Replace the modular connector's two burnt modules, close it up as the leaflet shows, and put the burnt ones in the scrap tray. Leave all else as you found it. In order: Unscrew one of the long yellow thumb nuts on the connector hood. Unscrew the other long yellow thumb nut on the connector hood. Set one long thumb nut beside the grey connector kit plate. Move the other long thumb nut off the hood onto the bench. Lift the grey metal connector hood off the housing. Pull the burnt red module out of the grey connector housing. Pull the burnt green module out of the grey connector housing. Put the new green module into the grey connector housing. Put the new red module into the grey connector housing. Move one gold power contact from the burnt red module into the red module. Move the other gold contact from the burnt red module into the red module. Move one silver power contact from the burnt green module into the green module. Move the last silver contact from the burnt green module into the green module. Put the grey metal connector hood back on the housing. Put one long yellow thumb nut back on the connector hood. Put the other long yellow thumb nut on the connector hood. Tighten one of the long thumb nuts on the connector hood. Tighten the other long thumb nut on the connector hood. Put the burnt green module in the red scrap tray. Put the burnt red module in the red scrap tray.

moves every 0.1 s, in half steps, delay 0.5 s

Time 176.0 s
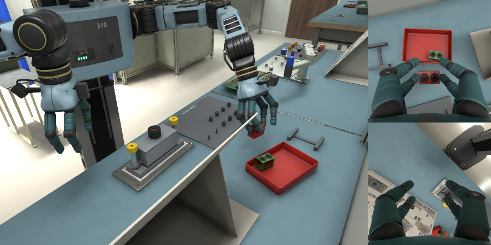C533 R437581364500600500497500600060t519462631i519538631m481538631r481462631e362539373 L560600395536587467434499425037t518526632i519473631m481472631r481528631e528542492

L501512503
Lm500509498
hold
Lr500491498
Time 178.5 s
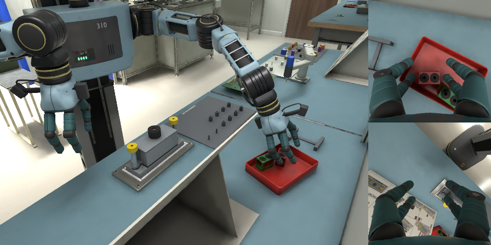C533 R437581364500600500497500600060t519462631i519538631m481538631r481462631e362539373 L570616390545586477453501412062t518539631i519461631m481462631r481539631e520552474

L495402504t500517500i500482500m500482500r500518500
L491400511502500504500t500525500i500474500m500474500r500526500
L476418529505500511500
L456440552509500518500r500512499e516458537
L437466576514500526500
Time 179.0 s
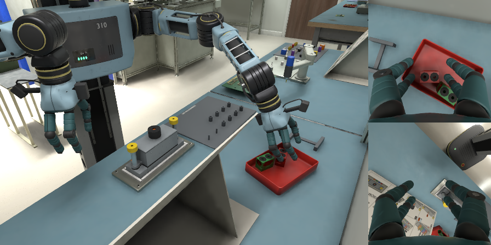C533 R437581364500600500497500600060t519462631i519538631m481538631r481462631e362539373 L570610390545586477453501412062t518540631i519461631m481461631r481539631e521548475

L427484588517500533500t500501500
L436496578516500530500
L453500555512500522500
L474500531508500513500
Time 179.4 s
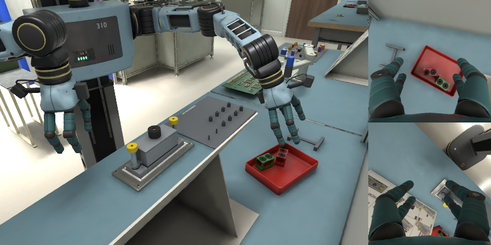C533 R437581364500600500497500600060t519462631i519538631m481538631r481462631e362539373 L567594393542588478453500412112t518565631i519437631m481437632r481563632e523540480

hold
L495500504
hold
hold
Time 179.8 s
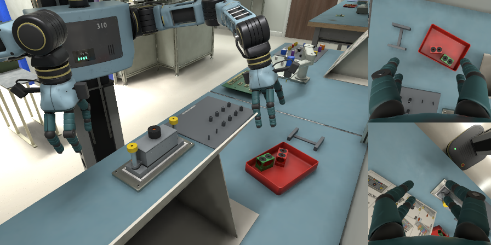C533 R437581364500600500497500600060t519462631i519538631m481538631r481462631e362539373 L555591407527595485453500412112t518566631i519434631m481434631r481566631e527537491

hold
hold
hold
hold
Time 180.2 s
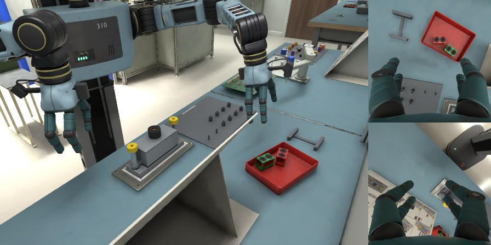C533 R437581364500600500497500600060t519462631i519538631m481538631r481462631e362539373 L553591409524596488453500412112t518566631i519434631m481434631r481566631e527537492

hold
hold
hold
hold
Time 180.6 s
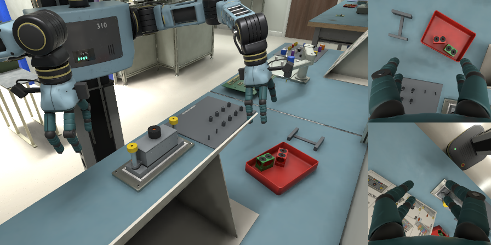C533 R437581364500600500497500600060t519462631i519538631m481538631r481462631e362539373 L553591409523596488453500412112t518566631i519434631m481434631r481566631e527537491

hold
hold
hold
hold
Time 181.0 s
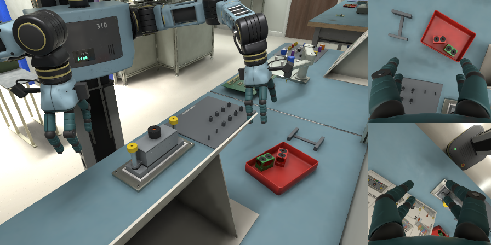C533 R437581364500600500497500600060t519462631i519538631m481538631r481462631e362539373 L553591409523596488453500412112t518566631i519434631m481434631r481566631e527537491

done
